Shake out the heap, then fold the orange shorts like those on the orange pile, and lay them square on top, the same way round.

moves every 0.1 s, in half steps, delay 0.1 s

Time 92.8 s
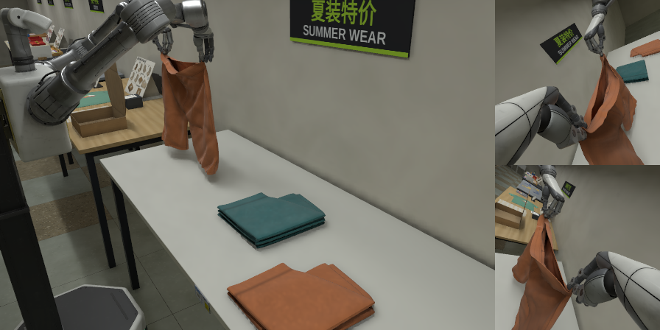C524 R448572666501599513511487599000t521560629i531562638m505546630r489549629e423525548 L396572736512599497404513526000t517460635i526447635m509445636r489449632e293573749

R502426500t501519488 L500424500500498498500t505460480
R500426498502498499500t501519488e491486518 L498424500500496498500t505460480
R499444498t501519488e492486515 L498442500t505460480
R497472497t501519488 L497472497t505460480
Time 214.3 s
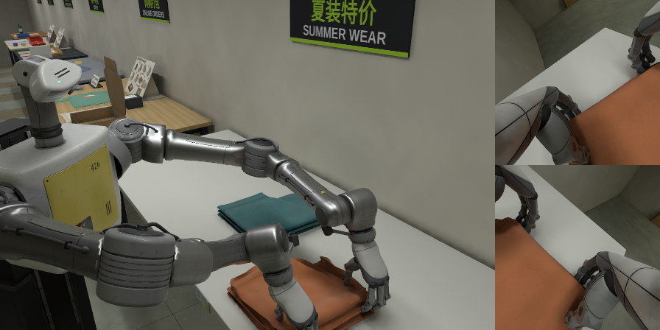C524 R514688433484595527566530431060t512513634i524590635m507589635r488589631e451597374 L556688460480595523449470581060t512487634i525411636m507411635r489411631e498624536

hold
R498496500 L499496498
hold
R499498498
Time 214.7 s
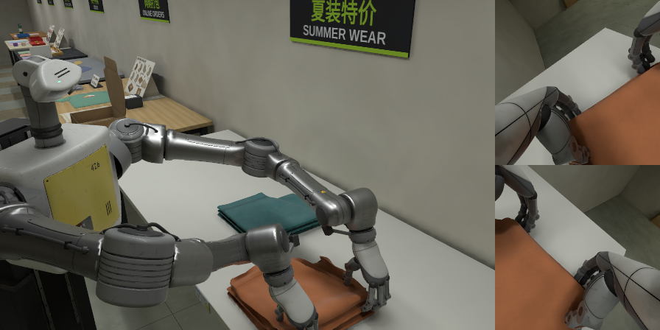C524 R515688433484595527566530431060t512513634i524589636m507589635r488589631e451597374 L557688460480595523449470581060t512487634i525411636m507411635r489411631e498623536

R499498498
L498496500
R498496500 L499496498
R499496498
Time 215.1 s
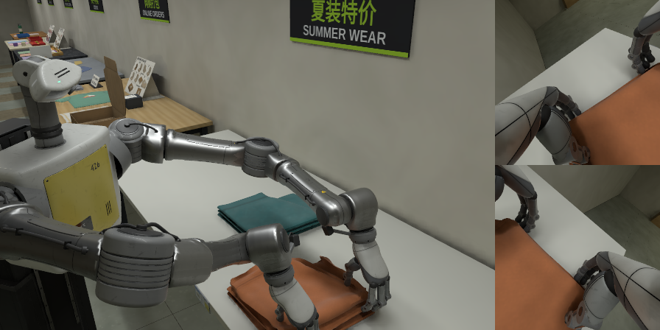C524 R515688433484595527566530431060t512513634i524589636m507589635r488589631e451597374 L557688460480595523449470581060t512487634i525411636m507411635r489411631e498623536

hold
R501492496 L499490496
R507476487 L505474487
R511460482e496472499 L509458482
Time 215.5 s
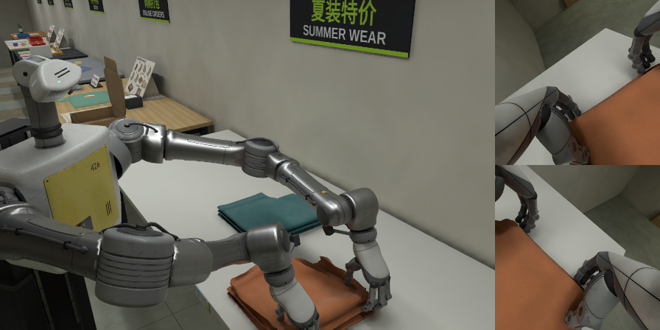C524 R515687432484595527566530431059t512513634i524589636m507589635r488589631e451596374 L557688459480595523449470581060t512487634i525411636m507411635r489411631e498623535

R505452487e496470499 L505452487
R499450496e498474501 L500452498
R495450503497500497500e497472503 L497450505499500498500
R494448507495500497500 L492448508497500497500
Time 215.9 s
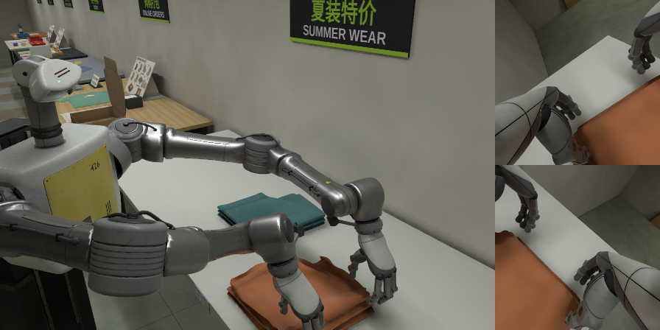C524 R517677430485595527566530431059t512513634i524589636m507589635r488589631e449588372 L559677457480595523449470581060t512487634i525411636m507411635r489411631e499617533

R493448511495500497500 L489446510495500497500e503474519
R491450512495500497500 L489448510493500496500
R489452512495500497500 L489450510495500497500
R489454512495500497500 L488454514496500499500
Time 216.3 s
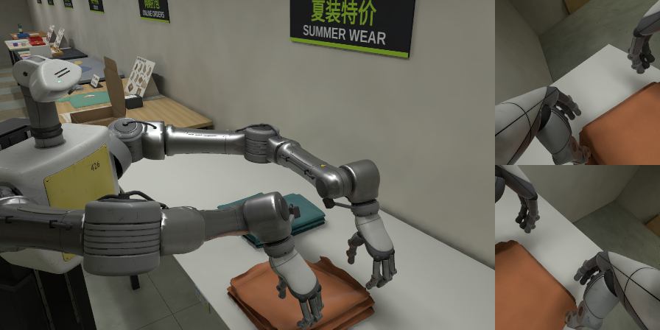C524 R516668431487596523566526430059t512513634i524589636m507589635r488589631e449583373 L558668458483597520449474582060t512487634i525411636m507411635r489411631e499613538

R488454514 L488456514496500499500
R486456515498500500500 L486458515496500499500
R483458516496500499500 L485456517497500497500
R483460518 L482456520
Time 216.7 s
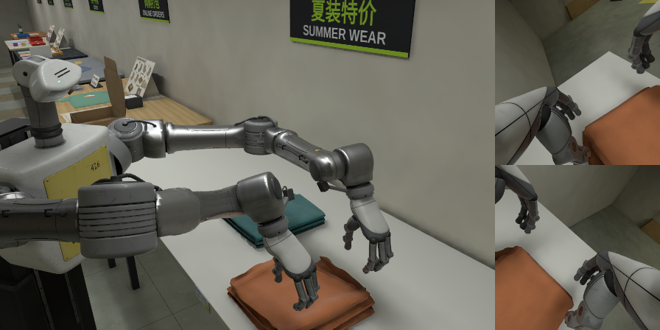C524 R514659434489597521567523429059t512513634i524589636m507589635r488589631e448577375 L556659461484597517448477582060t512487634i525411636m507411635r489411631e498609545

R482458520497498497500e498472516 L480458522498500500500
R480460524e497470518 L480460524498500500500
R479460526498500500500 L480462524498500500500
R477462527498500500500 L477462525498500500500
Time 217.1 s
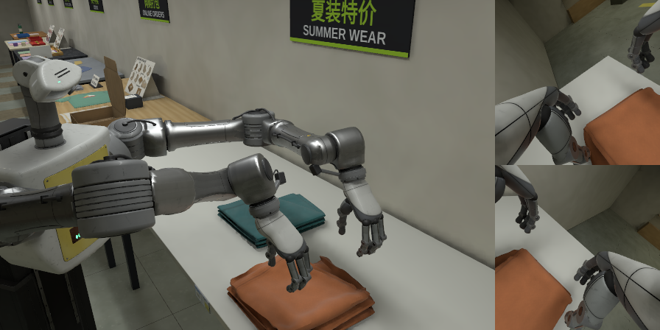C524 R510650439491598518568520429059t512513634i524589636m507589635r488589631e447570377 L552650466486598515448480583060t512487634i525411636m507411635r489411631e497606552

R474464529498500500500 L476462529498500500500
R474464530498500500500 L474462530498500500500e489478534
R473464532498500500500 L473464532498500500500
R473466534498500500500 L471466534
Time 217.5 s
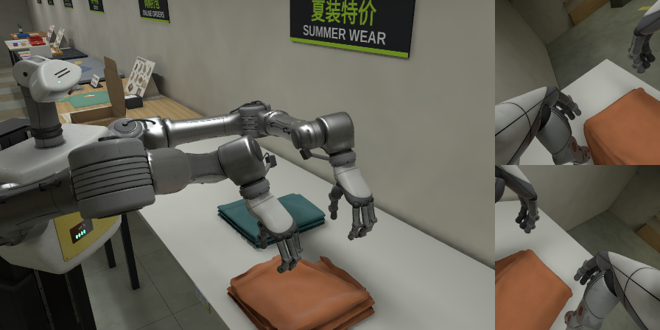C524 R506643445491598517567518428059t512513634i524589636m507589635r488589631e446564381 L548643472487598513448482583060t512487634i525411636m507411635r489411631e495602560

R470468536 L470470536
R474474530 L474472530500500500500
R483486516 L483484516
hold
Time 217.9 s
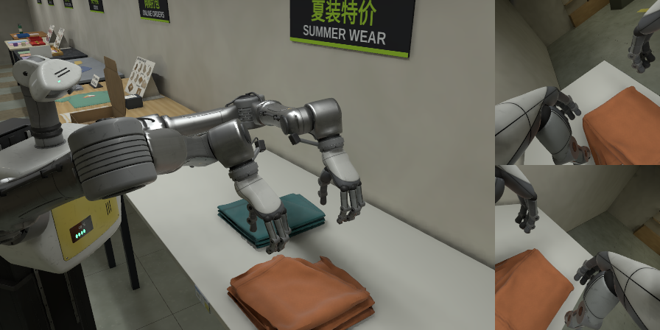C524 R500636452492598516567517428059t512513634i524589636m507589635r488589631e446560386 L542637479488598513447483583060t512487634i525411636m507411635r489411631e491598569

R499498496500500500500
hold
hold
R496498501
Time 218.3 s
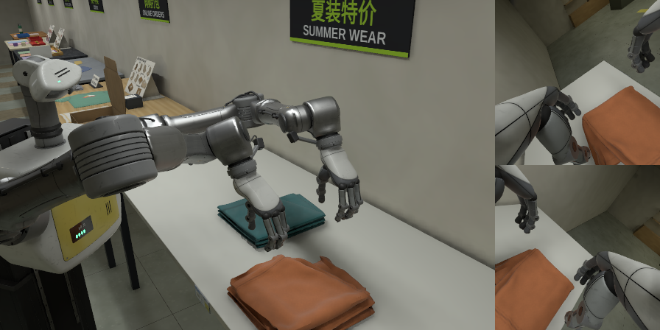C524 R500636452492598516567517428059t512513634i524589636m507589635r488589631e446559386 L542636479487598513448482583060t512487634i525411636m507411635r489411631e491598569

L499496498
L499496496
hold
hold
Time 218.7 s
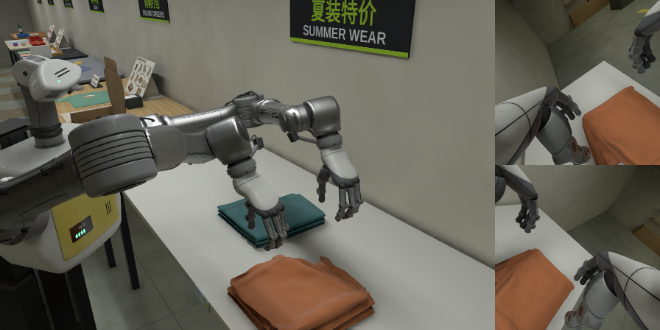C524 R500636453492598516567517428059t512513634i524589636m507589635r488589631e446559386 L542636479487598513448483583060t512487634i525411636m507411635r489411631e491598569

hold
R488492507498498500500t500498500i500501500m500501500r500502500 L487490509t500501500i500499499m500499500r500499500
R481484516t499495500i500505500m500505500r500505500 L479484519498498500500t499505500i500495499m500495500r500495500
R476480521499496498500t499492500i500508500m500508500r500508500 L473480524497496497500t499508500i500492500m500492501r500492500
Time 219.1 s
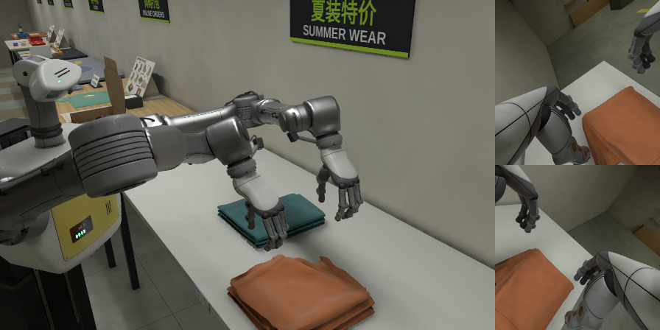C524 R499635454492598515568517429061t512512634i524589636m507589635r488590631e446558387 L541635480487598513447483583061t512488634i525411635m507411635r489410631e490597572

R476480521t498490500i500510500m500510500r500510500 L473480526t498510500i500490500m500490500r500490500
R477482519499498498500t498489500i500510500m500510500r500510500 L473482524498498500500t498510500i500490500m500490500r500490500
R479482517497498497500t498489500i500510500m500511500r500510500 L474484522498498500500t498511500i500490500m500489500r500490500
R479482519496496499500t498490499i500509500m500511500r500510500 L476482523498496500500t498510499i500490500m500489500r500489500
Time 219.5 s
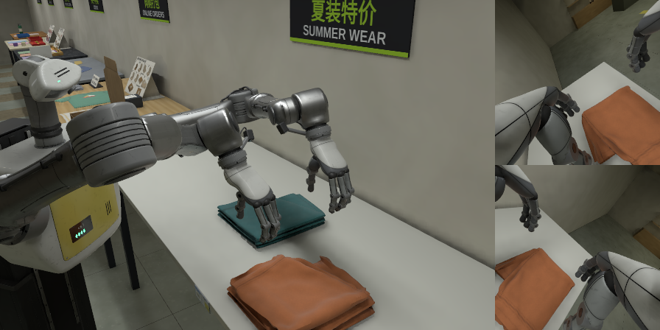C524 R495631458493599514570515430087t510499634i524602636m507602635r488603631e445555390 L536631486489599510445485582086t510500634i525398635m507398635r489397631e486595579

R476482521498496500500t499492499i500508499m500509500r500508500 L476480523498496500500t499508499i500495501m500491500r500491500
R477482519r500505500 L474482522498498500500i500496500
R477482519499498498500 L474482522499498498500
R477482519499496498500e495484519 L474482522499498498500
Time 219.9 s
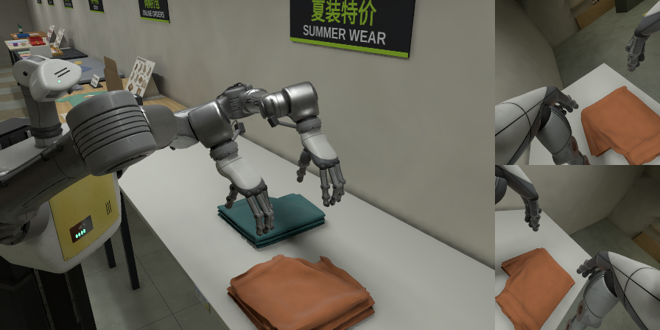C524 R491628462494599512571513431104t509490633i525612635m507612635r488612631e444553392 L532628490489599508443487581104t509510633i525389635m507388635r489387631e483594583

R477482519498496500500 L475482525498496500500
R479482519498496500500 L473482524498496500500
R479482519497498497500 L474480522498498500500i500498499
R477482519497498497500 L476480523498498500500
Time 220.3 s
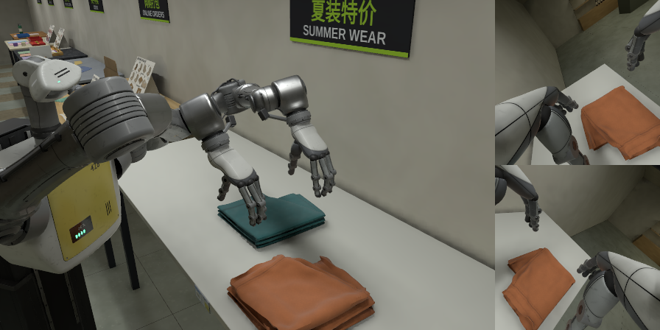C524 R487625466495599511573511433104t509490633i525612635m507613635r488613631e443549396 L527625496491599507441489580104t509510633i525390635m507387635r489387631e478592590

R477482519498496500500 L475480525498496500500
R477482519498496500500 L474482522499496498500
R479482519499498498500 L474482522499498498500e473484524
R479482519499498498500 L473482524498498500500e471482524
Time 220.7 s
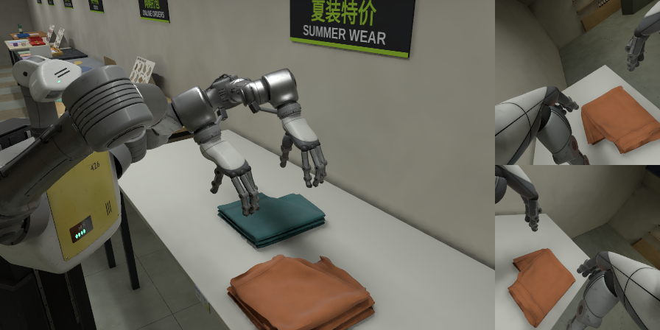C524 R482621471496600508575509434104t509490633i525612635m507613635r488613631e442546400 L522621501492600505439491579104t509510633i525392636m507387635r489387631e472589596

R479482517 L476482523498498500500
R485488511498498500500 L484488513
hold
hold
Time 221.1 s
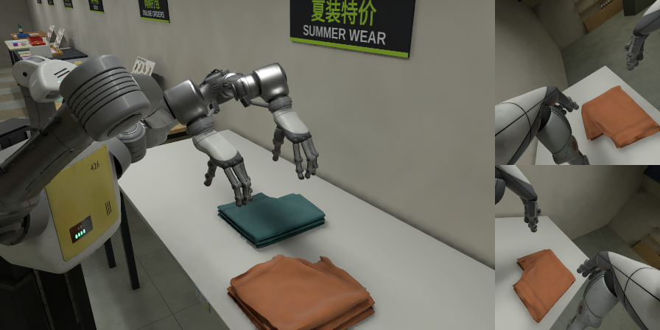C524 R479618475497600507576507435104t509490633i525612635m507613635r488613631e441543403 L518618505493600503438493578104t509510633i525392636m507387635r489387631e467586600

hold
hold
hold
hold
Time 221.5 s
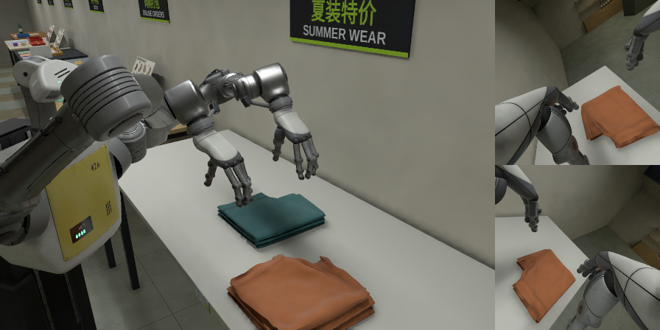C524 R479618474497600507576507435104t509490633i525612635m507613635r488613631e441543403 L518619505493600504438493578104t509510633i525392636m507387635r489387631e467586600

R497500497
hold
hold
R497498497
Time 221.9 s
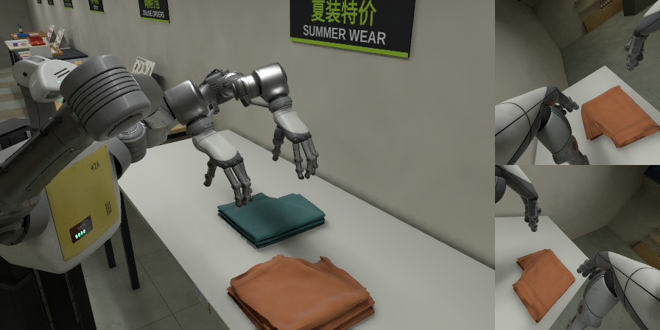C524 R479619474497600507576507435104t509490633i525612635m507613635r488613631e441543403 L518618505493600504438493578104t509510633i525392636m507387635r489387631e467586600

hold
hold
hold
hold
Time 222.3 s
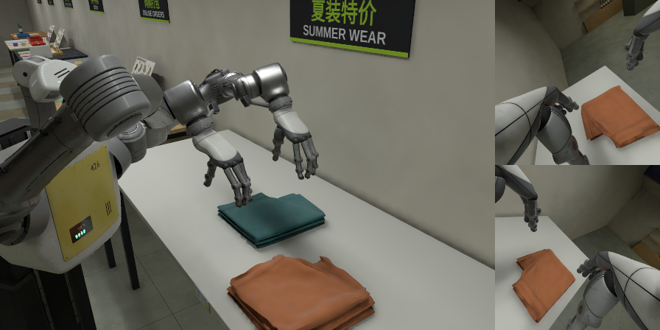C524 R479618474497600507576507435104t509490633i525612635m507613635r488613631e441543403 L518618505493600504438493578104t509510633i525392636m507387635r489387631e467586600

hold
hold
hold
hold
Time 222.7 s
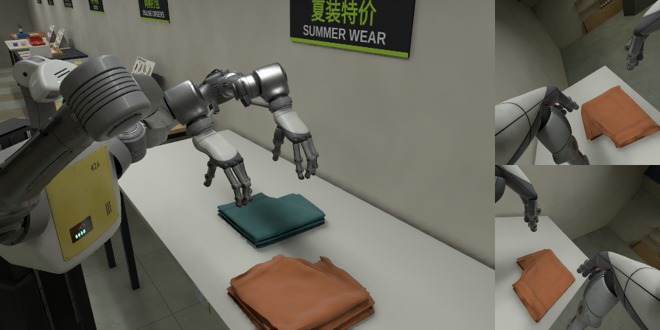C524 R479619474497600507576507435104t509490633i525612635m507613635r488613631e441543403 L518618505493600504438493578104t509510633i525392636m507387635r489387631e467586600

done
